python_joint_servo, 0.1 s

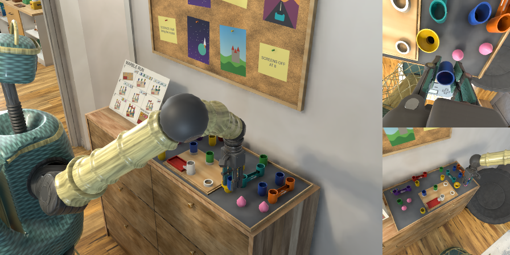R joints 155 44 10 115 -58 -57 34, 648 -406 111, 0 -1 -100, -7 -100 1, 33. Torso joints 670. Base. Camera -244 -1204 1026, 57 66 -49, 75 -67 -3
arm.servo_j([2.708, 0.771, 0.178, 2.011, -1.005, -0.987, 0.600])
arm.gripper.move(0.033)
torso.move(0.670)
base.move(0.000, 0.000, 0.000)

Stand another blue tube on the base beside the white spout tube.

arm.servo_j([2.678, 0.710, 0.243, 2.036, -0.967, -0.963, 0.666])
arm.gripper.move(0.000)
torso.move(0.669)
